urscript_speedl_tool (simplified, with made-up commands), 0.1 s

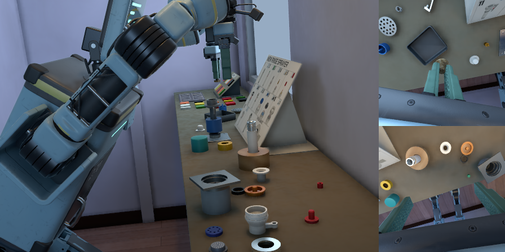R 83 128 1126, 0 100 0, -8 0 -100, 110. L 91 217 1807, -1 100 0, -40 -1 -92, 11. Base. Camera 412, -2 22 97, 100 10 0

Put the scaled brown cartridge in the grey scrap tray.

right: speedl(in_tool([0.000, 0.000, 0.000, 0.00, 0.00, 0.00]), a=5)
right: rq_move(0)
left: speedl(in_tool([-0.035, -0.124, 0.181, 0.00, 0.00, 0.00]), a=5)
left: rq_move(239)
set_base([0.000, 0.000, 0.00])
